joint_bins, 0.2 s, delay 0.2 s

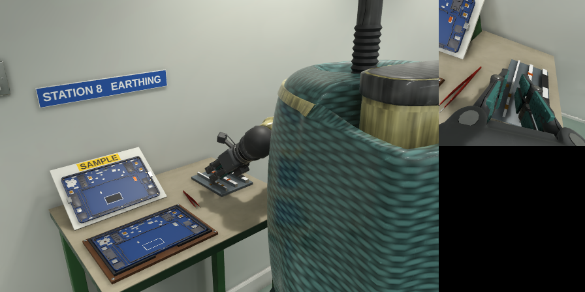R joints 90 19 81 141 32 95 101, 512 134 863, 72 30 -62, 38 -92 -1, 24. Torso joints 518. Camera -479 442 1337, 89 -29 -35, -32 -95 -4

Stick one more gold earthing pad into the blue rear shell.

128 128 127 128 128 129 129 55 128
